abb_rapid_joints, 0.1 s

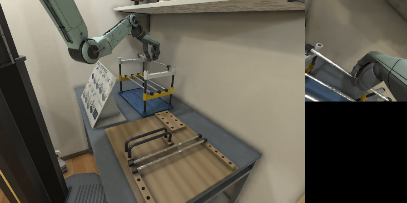R joints -54 17 98 -23 -76 28, 497 461 300, 14 4 -99, 91 39 14, 7, tips 19 43 148, 31 68 150, 9 70 150, -13 51 67. Torso joints 824. Base. Camera 365 -568 524, 13 88 -46, 99 -12 5
MoveAbsJ [-54.0,16.7,98.4,-22.9,-75.9,27.9], vmax, fine, tool0;
g_MoveTo 6.7;
Set_thumb [19.3,43.0,148.3];
Set_index [31.2,68.1,150.1];
Set_middle [8.5,69.6,150.0];
Set_ring [-13.3,51.4,67.0];
Set_torso [824.0];
Set_base [0.0,0.0,0.0];

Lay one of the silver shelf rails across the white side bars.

MoveAbsJ [-54.0,16.6,98.3,-22.9,-75.6,28.0], vmax, fine, tool0;
g_MoveTo 0.0;
Set_thumb [21.8,59.0,143.3];
Set_index [28.9,59.6,146.8];
Set_middle [7.5,62.8,147.2];
Set_ring [-13.3,51.4,66.9];
Set_base [0.1,0.0,0.0];
